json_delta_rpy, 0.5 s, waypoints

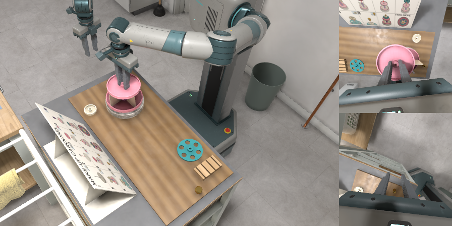R 627 -250 141, 0 0 -100, -96 -26 0, 40. L 670 109 248, 0 0 -100, 21 -98 0, 23. Base. Camera 1101 863 1175, -42 -45 -79, -78 62 6

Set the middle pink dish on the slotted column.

{"right": {"position": {"x": 0.0, "y": -0.2, "z": 0.0}}, "left": {"position": {"x": -43.5, "y": -78.2, "z": 1.9}, "rotation": {"roll": -0.4, "pitch": 0.3, "yaw": 3.3}, "grip": 0.00}}
